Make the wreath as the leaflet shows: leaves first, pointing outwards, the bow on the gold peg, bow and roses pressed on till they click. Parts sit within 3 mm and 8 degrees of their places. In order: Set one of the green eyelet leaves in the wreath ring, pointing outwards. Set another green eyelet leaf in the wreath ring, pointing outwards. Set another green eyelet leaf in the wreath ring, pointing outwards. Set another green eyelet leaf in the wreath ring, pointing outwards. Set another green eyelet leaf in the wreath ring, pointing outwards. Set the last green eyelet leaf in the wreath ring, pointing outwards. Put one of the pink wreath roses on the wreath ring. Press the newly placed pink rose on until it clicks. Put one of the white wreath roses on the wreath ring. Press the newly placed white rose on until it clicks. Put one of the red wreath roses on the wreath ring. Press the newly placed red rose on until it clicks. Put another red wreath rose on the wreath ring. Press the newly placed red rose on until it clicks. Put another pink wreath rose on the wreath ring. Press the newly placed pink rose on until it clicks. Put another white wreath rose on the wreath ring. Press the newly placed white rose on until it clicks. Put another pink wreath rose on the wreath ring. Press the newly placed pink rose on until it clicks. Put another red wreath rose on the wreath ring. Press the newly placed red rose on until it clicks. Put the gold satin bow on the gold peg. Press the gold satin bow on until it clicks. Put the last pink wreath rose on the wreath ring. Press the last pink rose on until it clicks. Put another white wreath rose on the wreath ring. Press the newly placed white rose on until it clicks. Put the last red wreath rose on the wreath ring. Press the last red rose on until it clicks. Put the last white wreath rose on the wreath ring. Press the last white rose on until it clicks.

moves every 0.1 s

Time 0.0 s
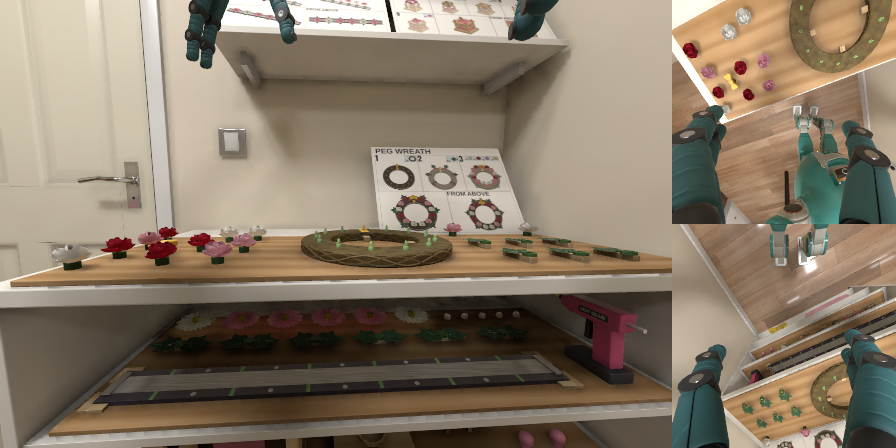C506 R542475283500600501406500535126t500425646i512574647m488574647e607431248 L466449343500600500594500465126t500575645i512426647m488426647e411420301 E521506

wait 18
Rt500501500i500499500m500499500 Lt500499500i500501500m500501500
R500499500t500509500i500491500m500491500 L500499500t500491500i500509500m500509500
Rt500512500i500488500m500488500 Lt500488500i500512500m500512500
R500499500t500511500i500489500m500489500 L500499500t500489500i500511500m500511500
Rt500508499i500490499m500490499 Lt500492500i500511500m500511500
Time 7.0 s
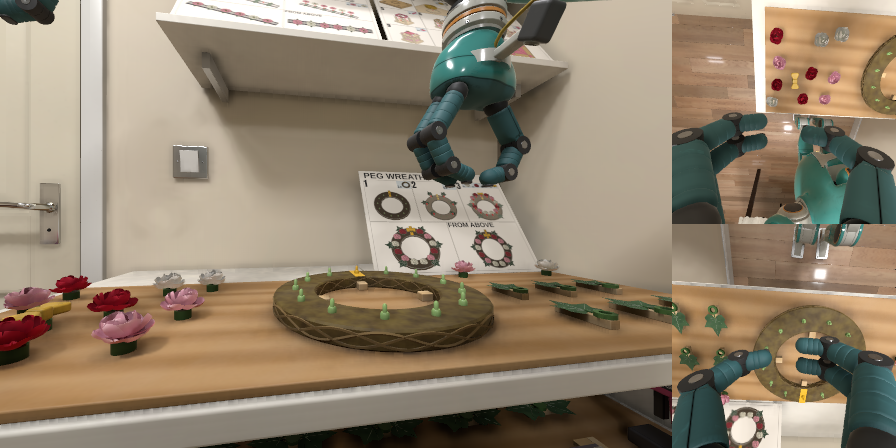C500 R536493320500600500404500472023t500479630i512519631m488519631e606447294 L413451312500600500599500516032t500525630i512476631m488476631e386423249 E491500

R547529537500493500500
R547529537501494500500
R545529536501494500500
R542526533501494500500
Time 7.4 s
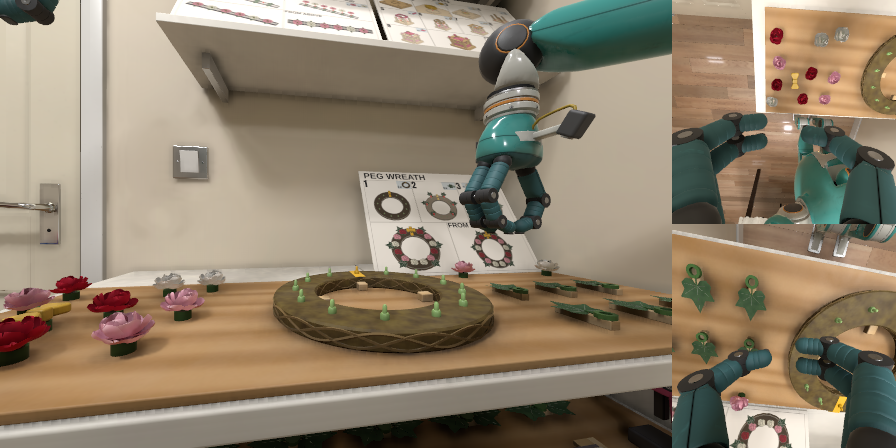C500 R557506336499600500407499463023t500479629i512519631m488519631e615454288 L413451312500600500599500516032t500525630i512476631m488476631e386423249 E491500

R531519525500495499500
R519512516
R508506508501499500500
hold
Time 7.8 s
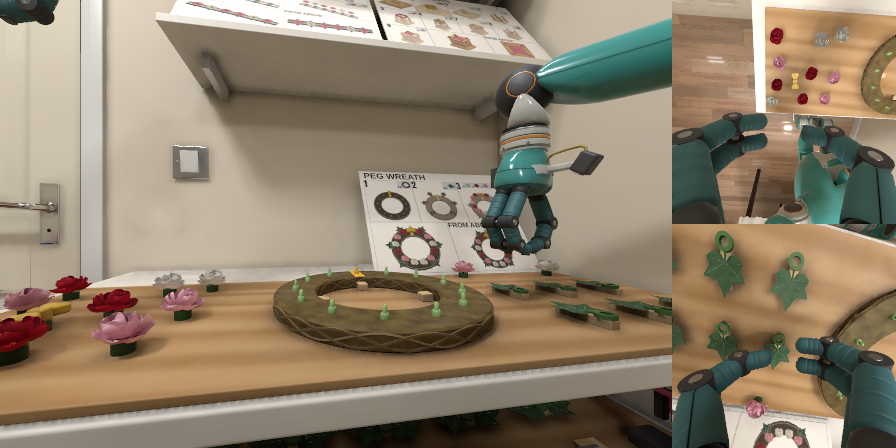C500 R567513344500600499409500458023t500479629i512519631m488519631e616457287 L413451312500600500599500516032t500525630i512476631m488476631e386423249 E491500

hold
hold
hold
R500500500
R500501500500499500500
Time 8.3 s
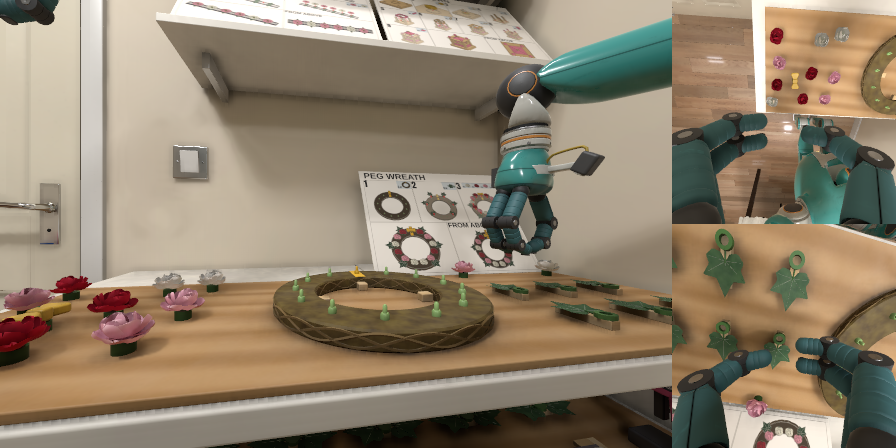C500 R567513344500600500409500458023t500479629i512519631m488519631e616457287 L413451312500600500599500516032t500525630i512476631m488476631e386423249 E491500

R501508502500497500500
R503516504500496500500
R504523505500495500500
R503526504500495500500
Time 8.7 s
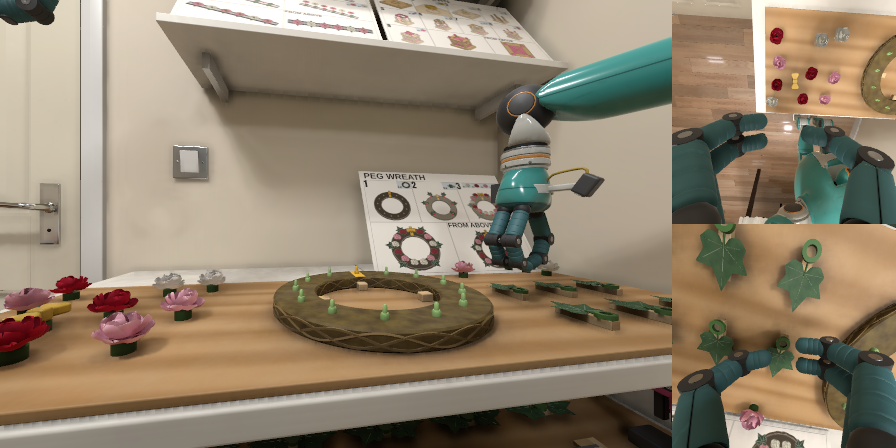C500 R568520345500600500412500452023t500479629i512519631m488519631e616459288 L413451312500600500599500516032t500525630i512476631m488476631e386423249 E491500

R501524502e499503502
R501518501e500503501
R500509500e500503501
hold
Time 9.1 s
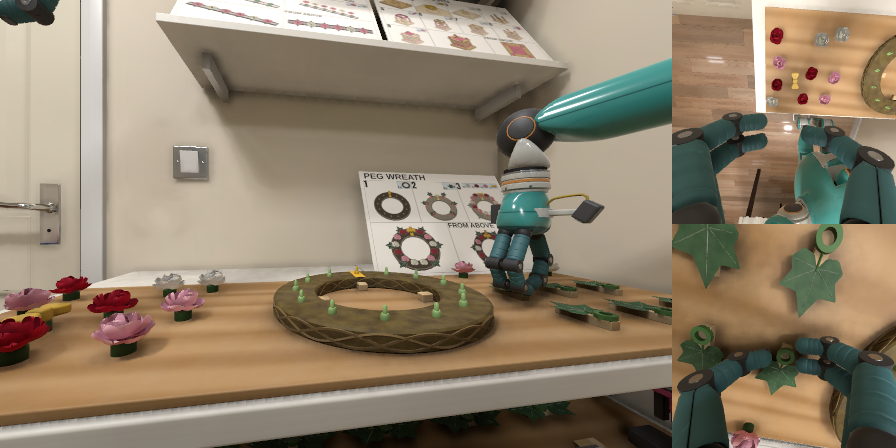C500 R568527345500600500413500451023t500479630i512519631m488519631e616461288 L413452312500600500599500516032t500525630i512476631m488476631e386423249 E491500

hold
hold
R500501500t500505500i500496500m500496500
Rt500506500i500495500m500495500
Ri500495500m500495500
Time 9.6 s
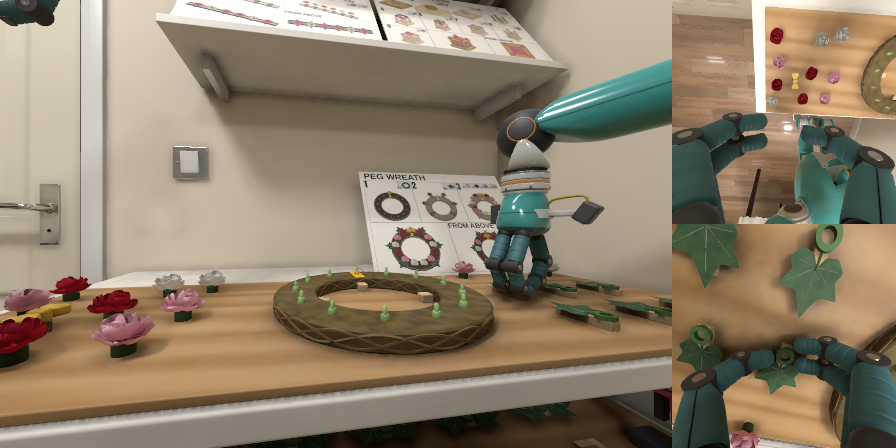C500 R568527345500600500413500451017t500483630i512517631m488517631e616461288 L413452312500600500599500516032t500525630i512476631m488476631e386423249 E491500

Rt500503500i500495500m500495500
Rt500503500i500495500m500495500
Rt500498500i500499500m500499500
Rt500500498i500500499m500498498
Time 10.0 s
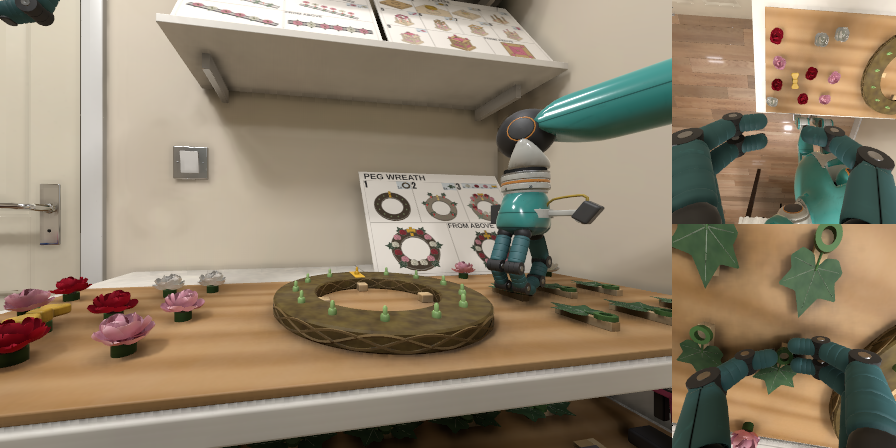C500 R568527345500600500413500451011t500485630i512512631m488514632e616461288 L413452312500600500599500516032t500525630i512476631m488476631e386423249 E491500

Rt500501498i500499499m500497498
Rt500503498i500497498m500496498
R500499500
R500492500t500503499i500498499
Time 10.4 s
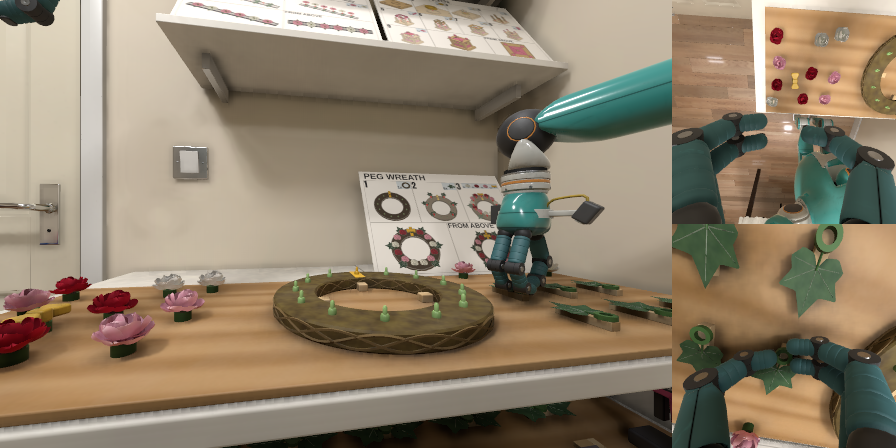C500 R568527345500600500413500451010t500484629i512510629m488513631e616461288 L413452312500600500599500516032t500525630i512476631m488476631e386423249 E491500

R499481500
R493467502500498500500
R484460504500496500500t500503499
R466471508500492499500e478492520
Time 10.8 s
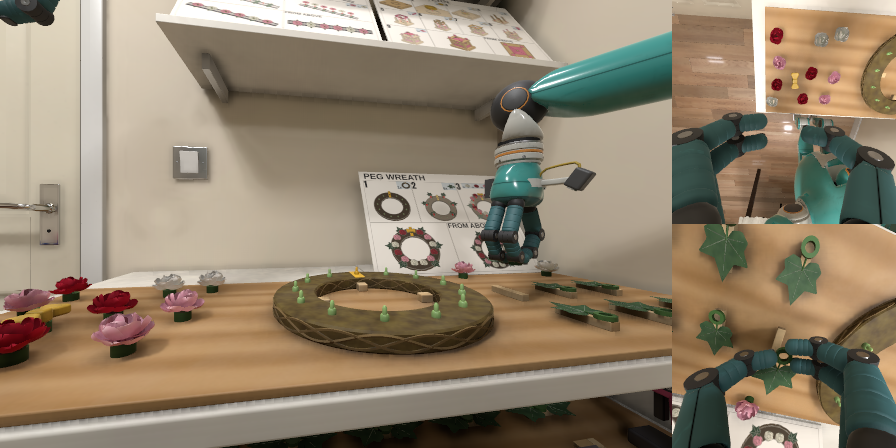C500 R565515346500600500414500449010t500485629i512509629m488513631e614458290 L413452312500600500599500516032t500525630i512476631m488476631e386423249 E491500

R451486511500489499500e468496529
R443495513500488500500e462501532
R441499514500487500500e457501531
R441501514500487500500
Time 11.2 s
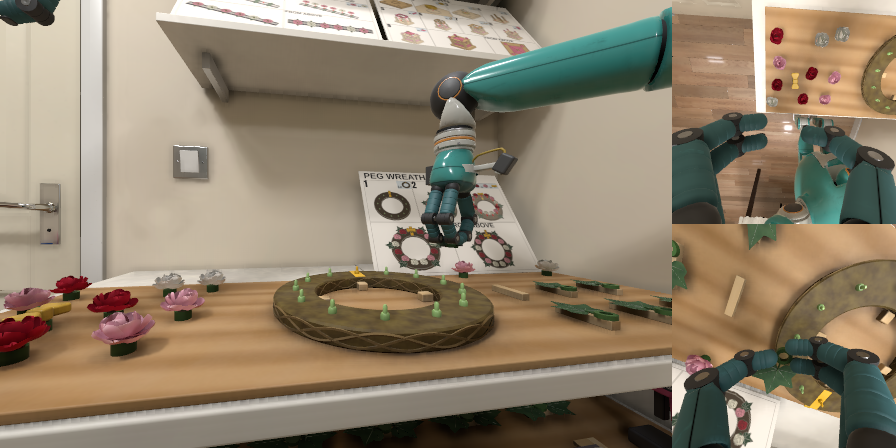C500 R545511351500600500423500436009t500485629i512509629m488513631e598457303 L413452312500600500599500516032t500525630i512476631m488476631e386423249 E491500

R440500514500487500500
R440500514501487501500
R441500514501487501500
R446500513501488500500e446500513
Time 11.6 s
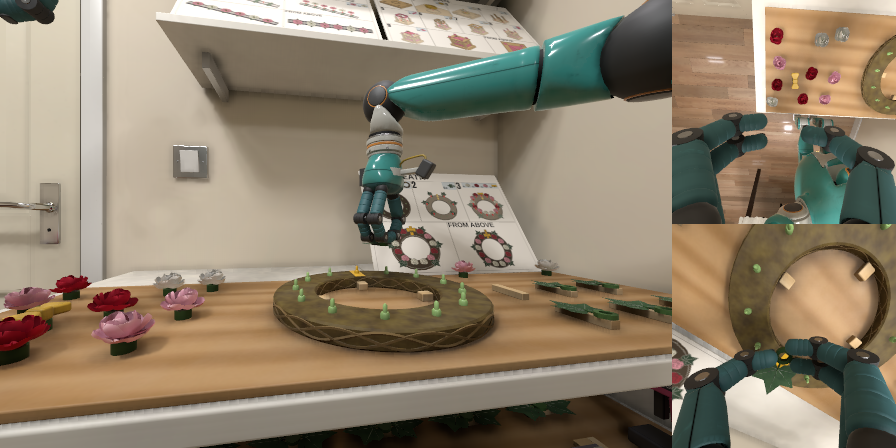C500 R515510358500600500439500420009t500485629i512509629m488513631e575459313 L413451312500600500599500516032t500525630i512476631m488476631e386423249 E491500

R452500511500489500500e451499507
R464500508500492501500
R475501505501494500500
R484499504501496500500
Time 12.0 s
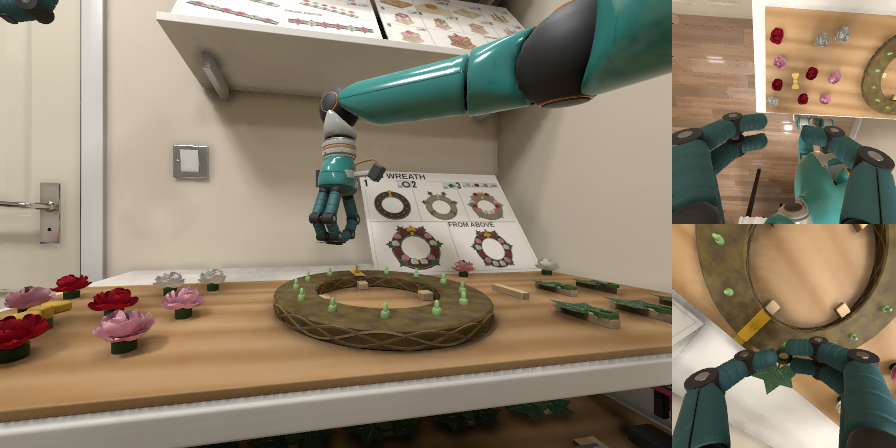C500 R498510362501600500451500413009t500485629i512509629m488513631e557459316 L413451312500600500599500516032t500525630i512476631m488476631e386423249 E491500

R490500502
R494500502501499501500
R496500502
R498500500500499500500
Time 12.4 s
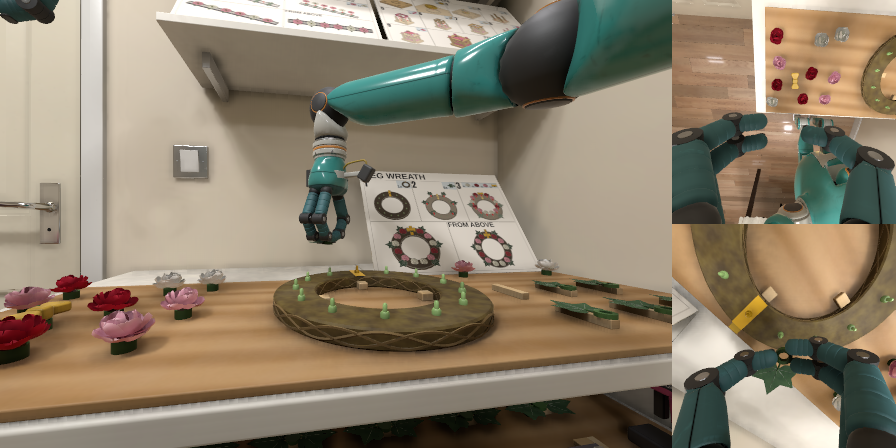C500 R495510363500600500452500412009t500485629i512509629m488513631e553459316 L413451312500600500599500516032t500525630i512476631m488476631e386423249 E491500

hold
hold
hold
hold
R502507501500501500500
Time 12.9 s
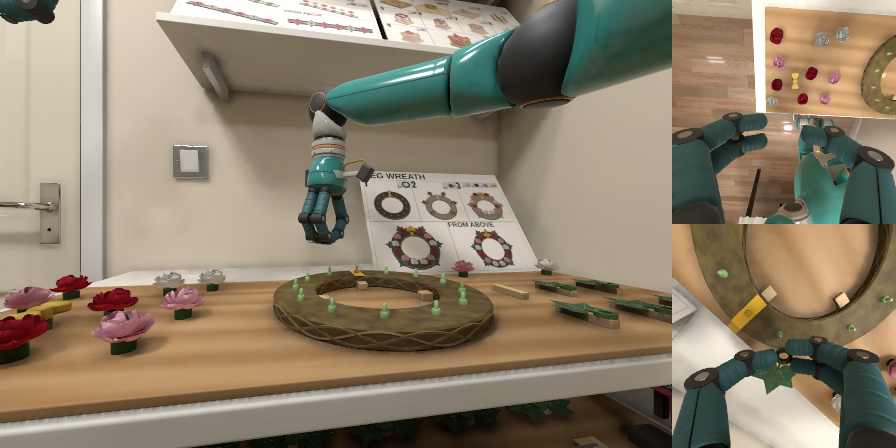C500 R495510362500600500453500412009t500485629i512509629m488513631e553459316 L413451312500600500599500516032t500525630i512476631m488476631e386423249 E491500

R503515502500502500500
R503518502
R502517502500502500500
R502514501
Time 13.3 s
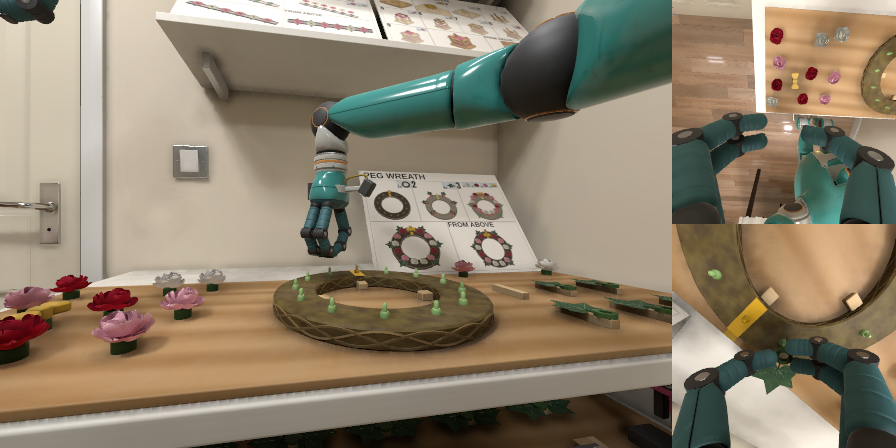C500 R496517363500600500451500413009t500485629i512509629m488513631e554463316 L413451312500600500599500516032t500525630i512476631m488476631e386423249 E491500

R501512500
R500510500
R500509500
R500507500
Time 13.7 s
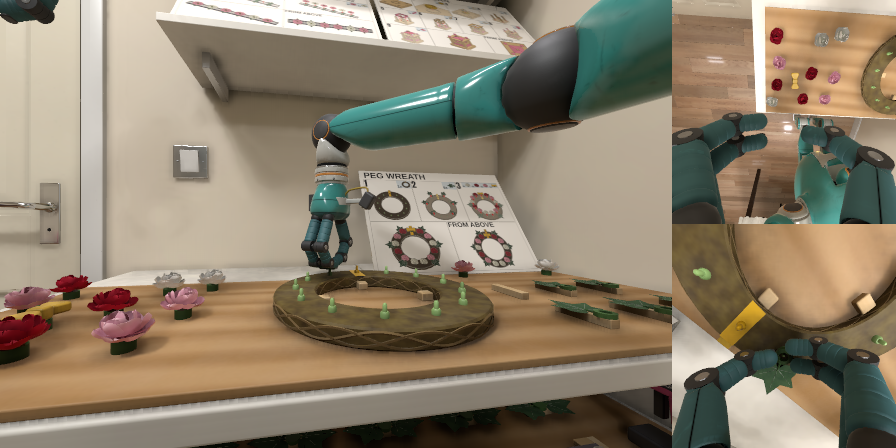C500 R496522363500600500450500413009t500485629i512509629m488513631e555465317 L413451312500600500599500516032t500525630i512476631m488476631e386423249 E491500

R500506500
R500504500
R500503500
hold
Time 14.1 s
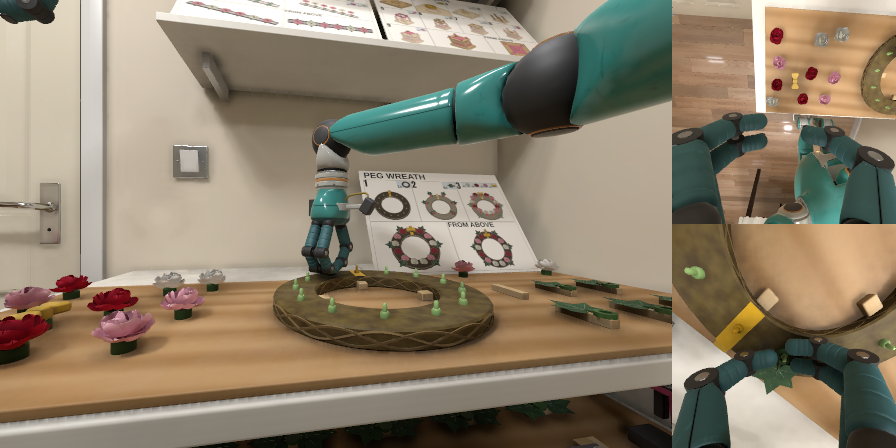C500 R496524363500600500450500413009t500485629i512509629m488513631e555466317 L413451312500600500599500516032t500525630i512476631m488476631e386423249 E491500

hold
hold
Rt500502499m500497499
Rt500499500m500499500
Rt500498500i500502500m500502500
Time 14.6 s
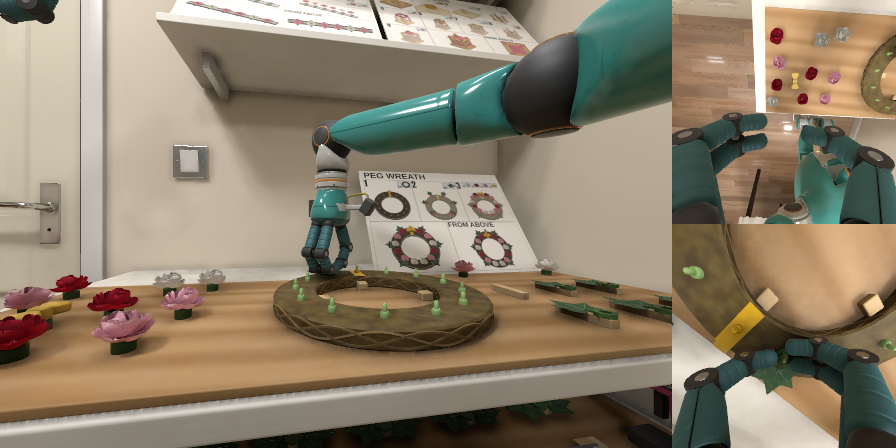C500 R496524363500600500450500413010t500484629i512509629m488513631e555466317 L413451312500600500599500516032t500525630i512476631m488476631e386423249 E491500

Rt500497500i500503500m500503500
Rt500495500i500508501m500506500
Ri500508501
hold
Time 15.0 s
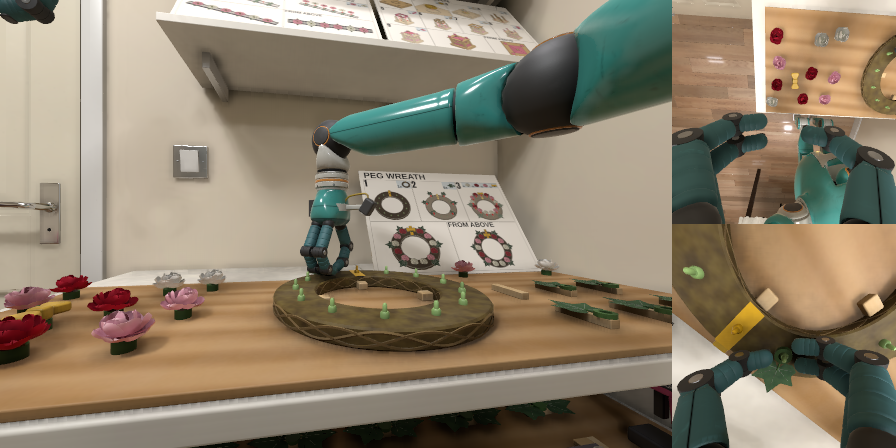C500 R496524363500600500450500413021t500480629i512517630m488518631e555466317 L413451312500600500599500516032t500525630i512476631m488476631e386423249 E491500

hold
hold
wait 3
R500499500t500501500e500495499
R500498500
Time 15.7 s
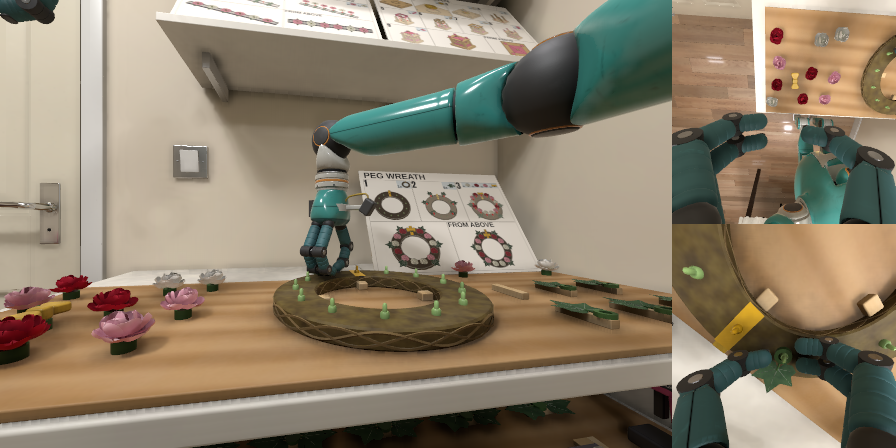C500 R496524363500600500450500413023t500479629i512518630m488519631e555466317 L413451312500600500599500516032t500525630i512476631m488476631e386423249 E491500

R500496500
R500495500
R501489500
R502484499
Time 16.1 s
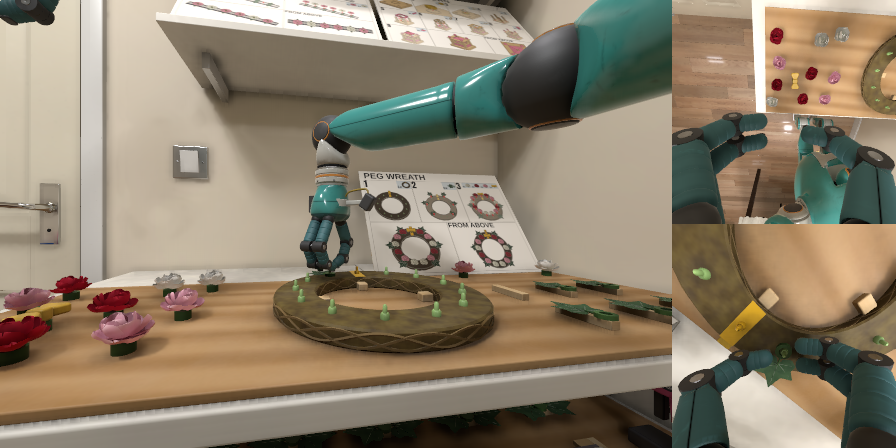C500 R496521363500600500450500413022t500480629i512519630m488519631e555464316 L413451312500600500599500516032t500525630i512476631m488476631e386423249 E491500

R513482498500502500500
R531484497500505500500
R547490495500508500500
R557496493499509500500e553495491
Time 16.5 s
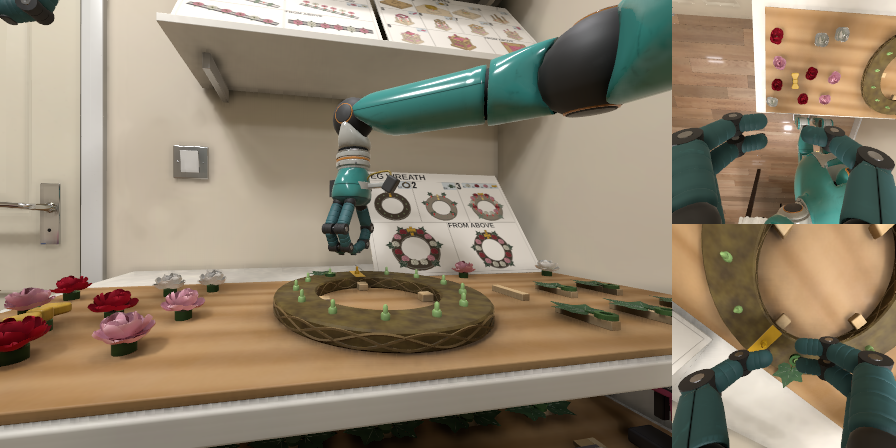C500 R508515362500600501444501417022t500480629i512519630m488519631e567461315 L413451312500600500599500516032t500525630i512476631m488476631e386423249 E491500

R562499492499510500500e556495486
R563501492500510500500e555497482
R563501492500510500500e551498479
R563499493499510500500e547497475
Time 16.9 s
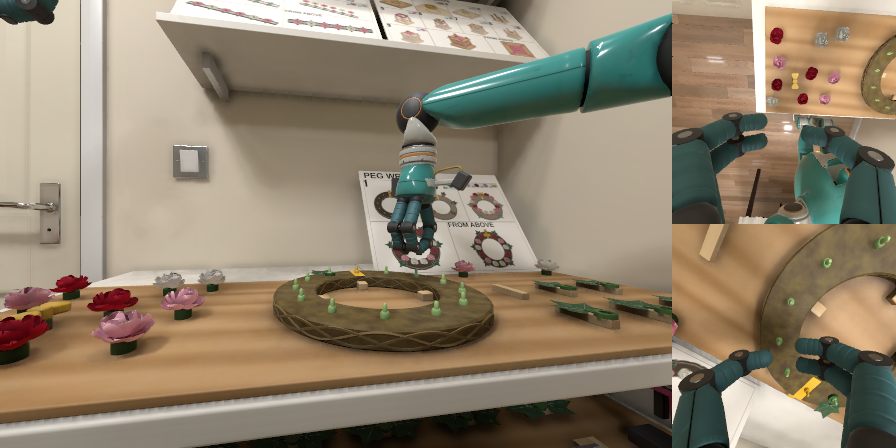C500 R536514358500600501432500426022t500480629i512519630m488519631e591459307 L413451312500600500599500516032t500525630i512476631m488476631e386423249 E491500

R563500493499510500500e542499475
R563501493500510499500e539497472
R563500493500510499500
R563500492499510500500
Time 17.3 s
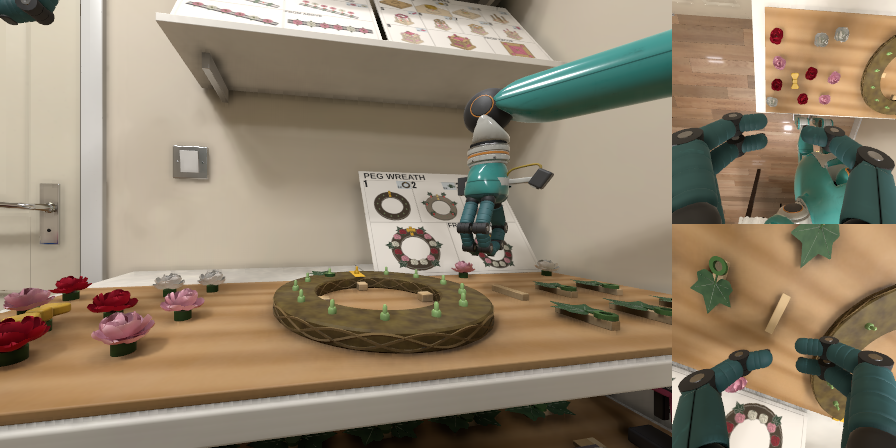C500 R564515355500600501422501437022t500480629i512519630m488519631e609458295 L413451312500600500599500516032t500525630i512476631m488476631e386423249 E491500

R563500492499510500500
R562500493500510500500
R561500493500510500500
R559500493500510500500
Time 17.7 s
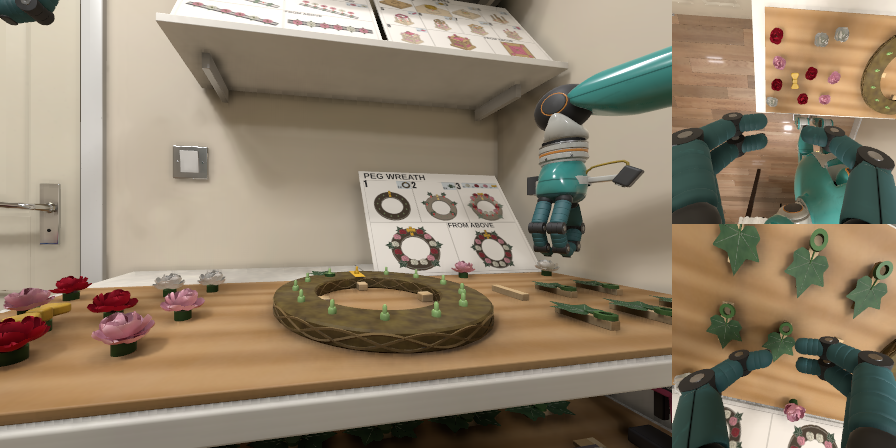C500 R591515352500600500413500450022t500480629i512519630m488519631e620458282 L413451312500600500599500516032t500525630i512476631m488476631e386423249 E491500

R549500495500508499500
R533500497500505499500
R517500498
R506500499500501500500
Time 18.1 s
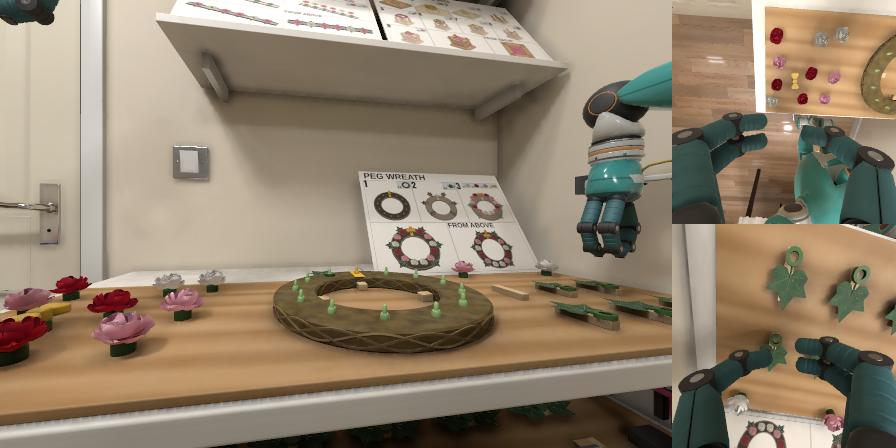C500 R607515350500600500409500458022t500480629i512519630m488519631e624458277 L413451312500600500599500516032t500525630i512476631m488476631e386423249 E491500

R501500500
hold
hold
hold
R502507503500498500500
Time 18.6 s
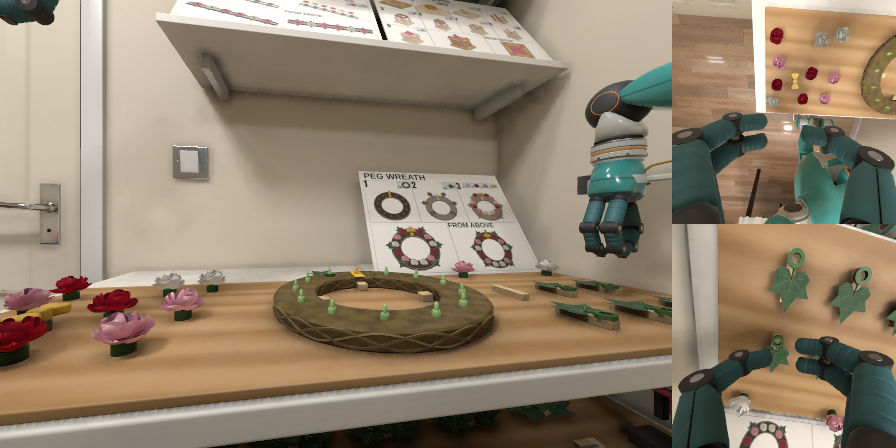C500 R608515350500600500409500458022t500480629i512519630m488519631e624458277 L413451312500600500599500516032t500525630i512476631m488476631e386423249 E491500

R504514505500496500500
R505520506500495500500
R504523505501496500500e498501504
R502521503e499501502
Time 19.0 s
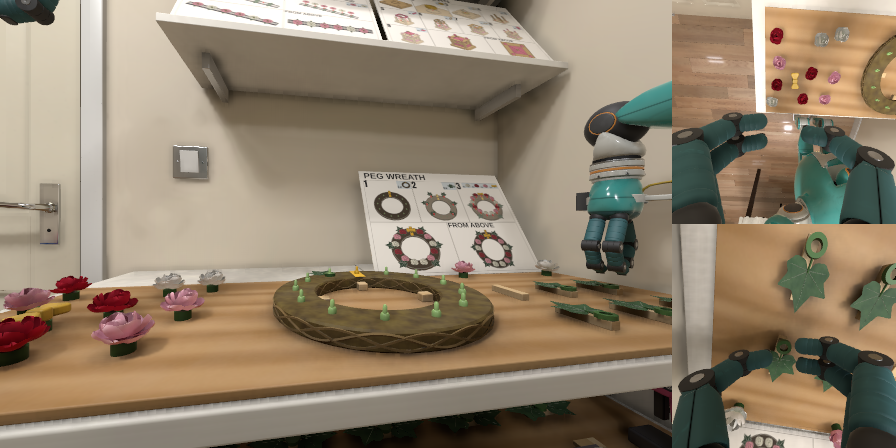C500 R609523352500600500412500452022t500480629i512519630m488519631e623459278 L413451312500600500599500516032t500525630i512476631m488476631e386423249 E491500

R501515501500499500500
R501509500
R500503500
hold
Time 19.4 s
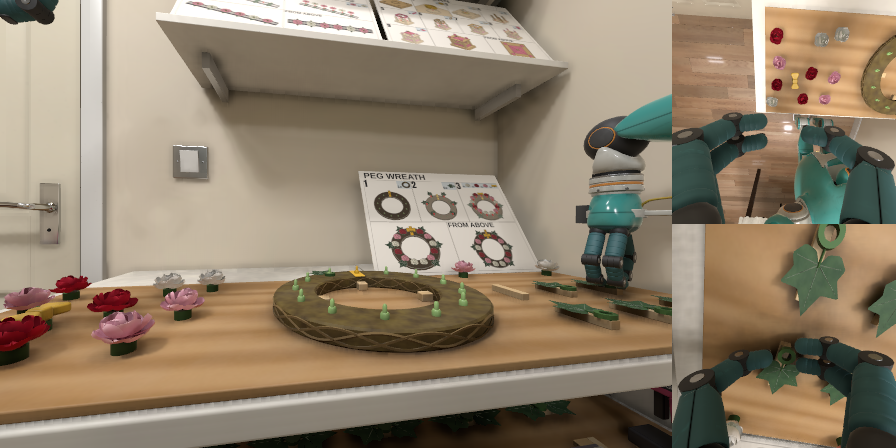C500 R610527352500600500413500451022t500480629i512519630m488519631e623460279 L413451312500600500599500516032t500525630i512476631m488476631e386423249 E491500

hold
R500501500t500504500i500497500m500495499
Rt500505500i500496500m500494499
hold
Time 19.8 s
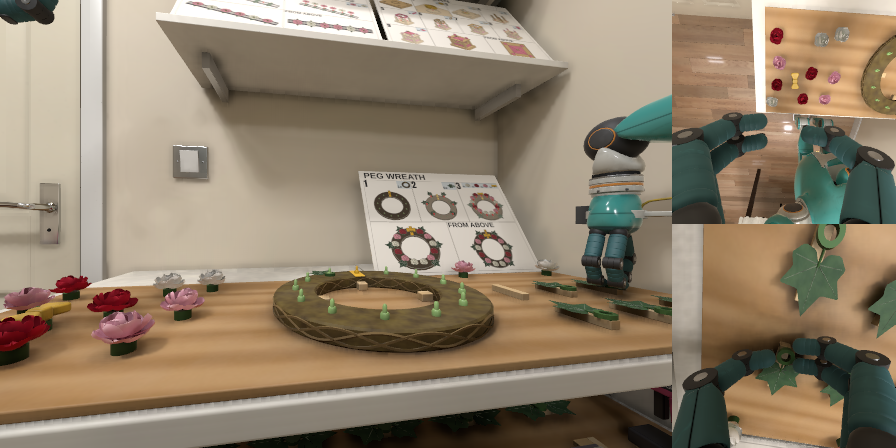C500 R610527352500600500413500452016t500483629i512517630m488516631e623460279 L413451312500600500599500516032t500525630i512476631m488476631e386423249 E491500

Rt500503500i500496501m500495500
Rt500503500i500496500m500496500
Rt500498500i500496500m500501500
Rt500500499i500500499m500499499
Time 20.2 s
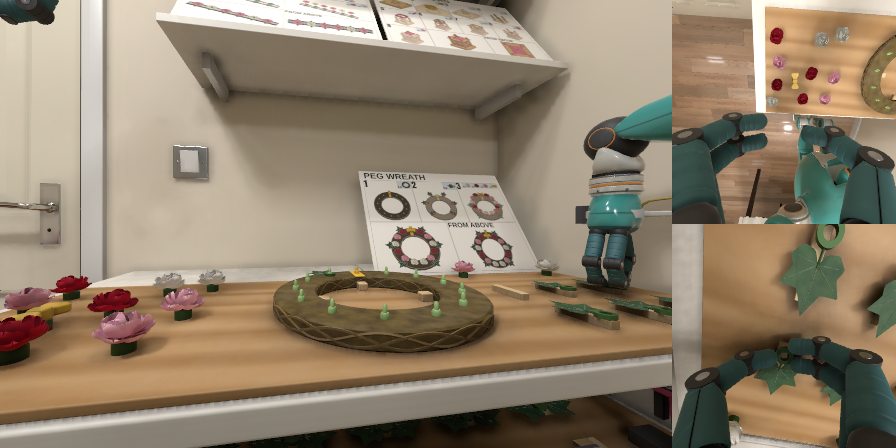C500 R610527352500600500413500452012t500484629i512512630m488514631e623460279 L413451312500600500599500516032t500525630i512476631m488476631e386423249 E491500

Rt500502498i500500499m500497498
Rt500503499i500499500m500496499
R500499500i500499500m500497499
R500490500t500501500
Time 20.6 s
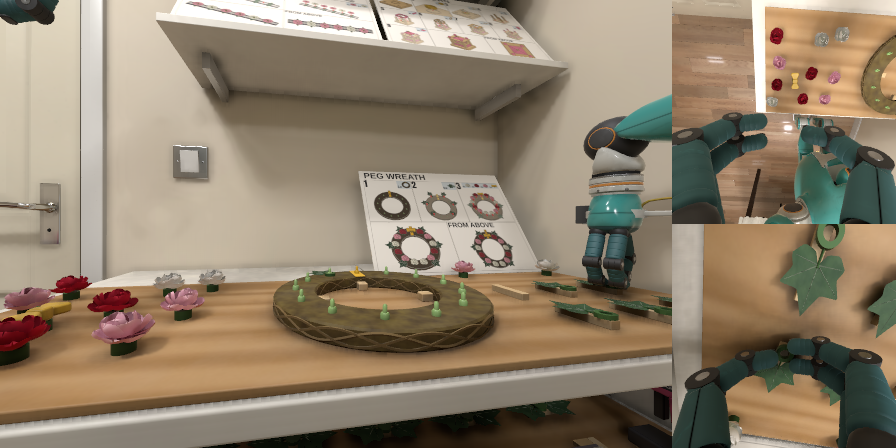C500 R610527352500600500412500452009t500486629i512512630m488512630e623460279 L413451312500600500599500516032t500525630i512476631m488476631e386423249 E491500

R498480500t500501500
R487468502501502500500
R471463505500503500500
R453475508499505500500t500502499i500499500m500498500
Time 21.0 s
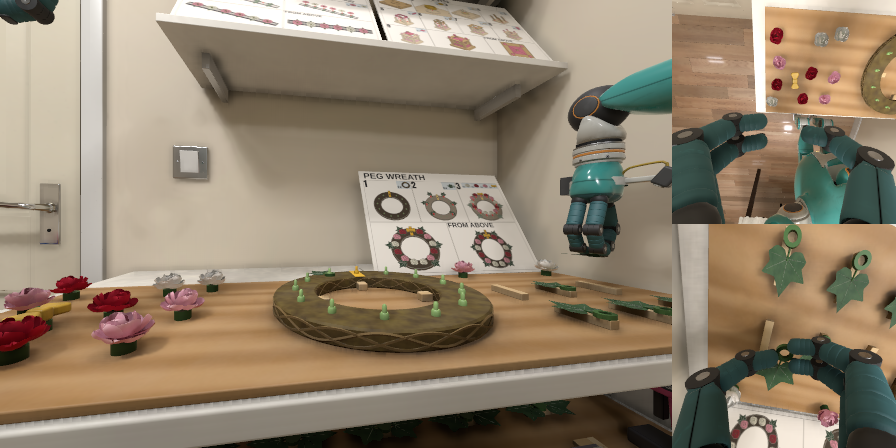C500 R601513354500600500411500455009t500486629i512512630m488512630e622458280 L413451312500600500599500516032t500525630i512476631m488476631e386423249 E491500

R440491511499508500500
R435499512500509499500e476499529
R433500512500508500500
R433500512500508500500
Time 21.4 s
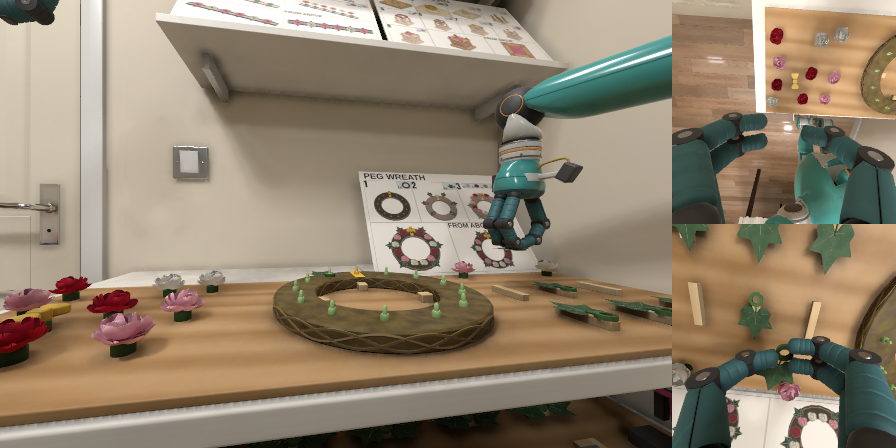C500 R572513359500600500406500466009t500486629i512512630m488512631e612458293 L413452312500600500599500516032t500525630i512476631m488476631e386423249 E491500

R433501512500509500500
R433500512500509501500e459500530
R434500512500508501500
R436500511500508500500
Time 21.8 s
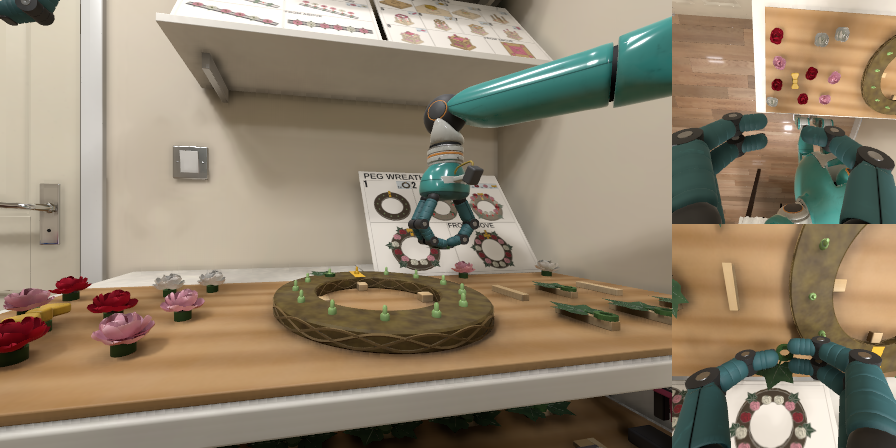C500 R543513364500600500402500479009t500486629i512512630m488512631e594459306 L413452312500600500599500516032t500525630i512476631m488476631e386423249 E491500

R441500510500507500500
R454500509500506500500
R467500506501504500500
R479500504501503501500e483497504
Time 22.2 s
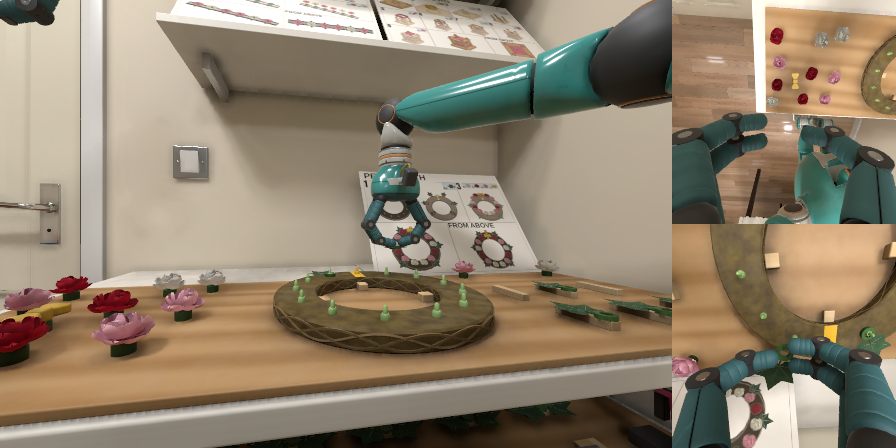C500 R524513367500600500401500487009t500486629i512512630m488512631e576460313 L413452312500600500599500516032t500525630i512476631m488476631e386423249 E491500

R487500502
R493500501500501500500
R495500501
hold
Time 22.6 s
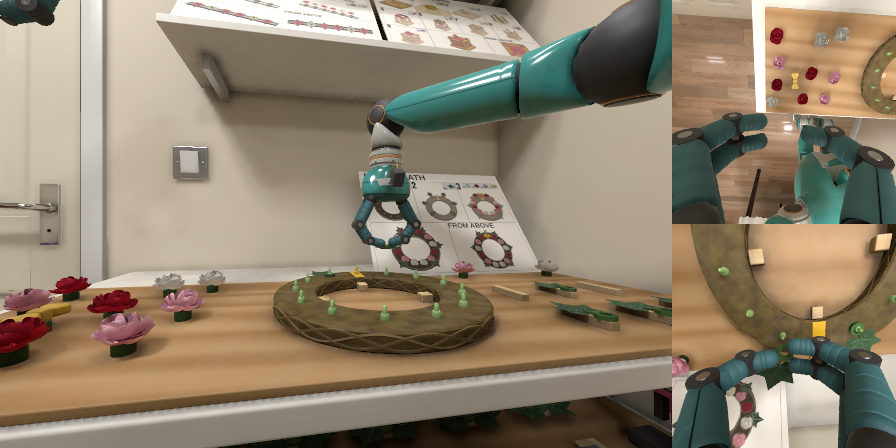C500 R521513368500600500401500488009t500486629i512512630m488512631e573459314 L413452312500600500599500516032t500525630i512476631m488476631e386423249 E491500

hold
hold
hold
hold
R501504500500501500500
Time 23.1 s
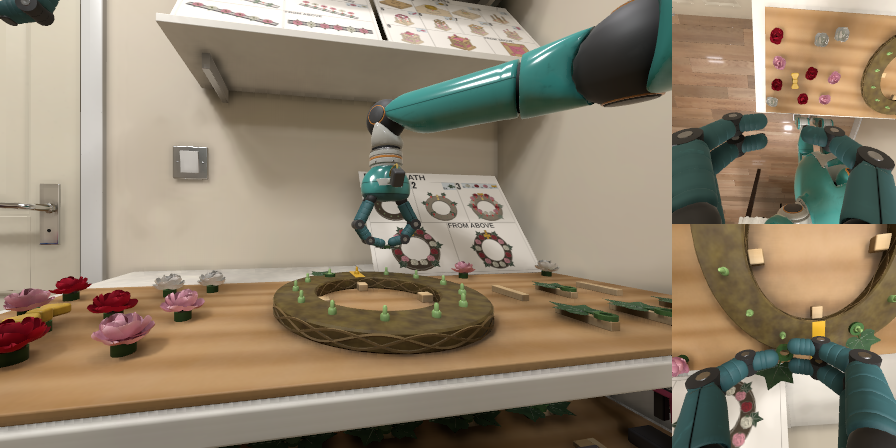C500 R521513368500600500401500488009t500486629i512512630m488512631e572459314 L413452312500600500599500516032t500525630i512476631m488476631e386423249 E491500

R501508500500502500500
R502512500500503500500
R501515500500503500500
R501515500
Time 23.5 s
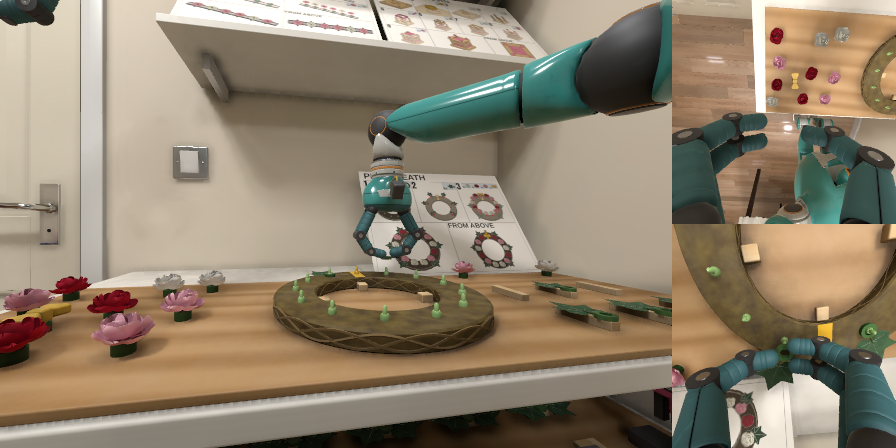C500 R522518368500600500400500492009t500486629i512512630m488512631e574462314 L413452312500600500599500516032t500525630i512476631m488476631e386423249 E491500

R500513500
R500510500
R500508500
R500507500
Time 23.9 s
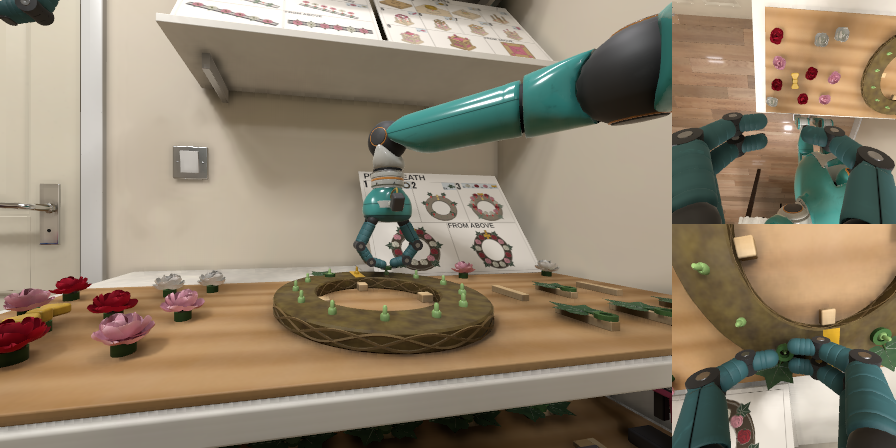C500 R522523368500600500400500492009t500486629i512512630m488512631e574464314 L413452312500600500599500516032t500525630i512476631m488476631e386423249 E491500

R500506500
R500504500
R500503500
hold
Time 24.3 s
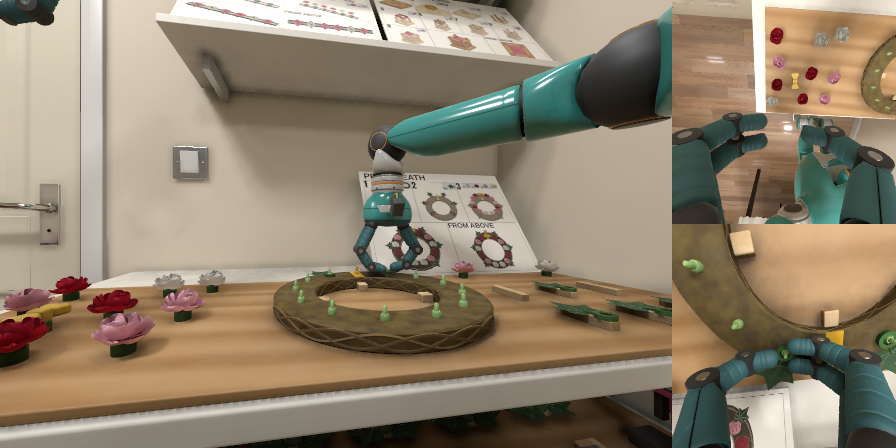C500 R522524368500600500400500492009t500486629i512512630m488512631e574465314 L413452312500600500599500516032t500525630i512476631m488476631e386423249 E491500

hold
hold
Rt500501500
Rt500501500i500499500m500499500
Rt500498500i500502500m500502500
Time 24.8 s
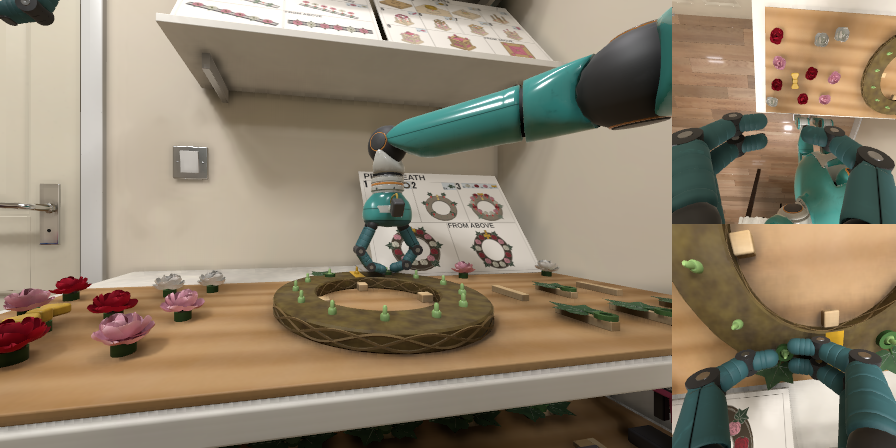C500 R522524368500600500400500492009t500486629i512511630m488511631e574465314 L413452312500600500599500516032t500525630i512476631m488476631e386423249 E491500

Rt500497500i500503500m500503500
Rt500495500i500505500m500506500
Rt500495500i500506500m500507500
Ri500505500
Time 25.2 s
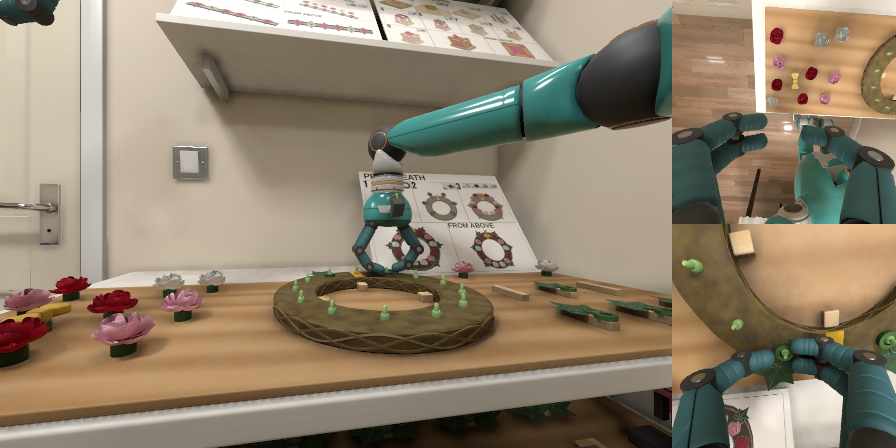C500 R522524368500600500400500492018t500481629i512516630m488516631e574465314 L413452312500600500599500516032t500525630i512476631m488476631e386423249 E491500

hold
hold
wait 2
R500499500
hold
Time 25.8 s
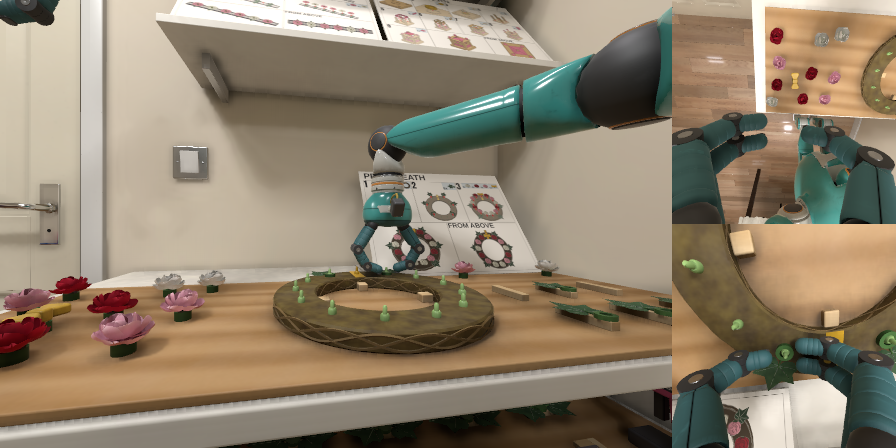C500 R522524368500600500400500492023t500479629i512519630m488520631e574465314 L413452312500600500599500516032t500525630i512476631m488476631e386423249 E491500

R500498500
R500496500
R500494500
R501490499
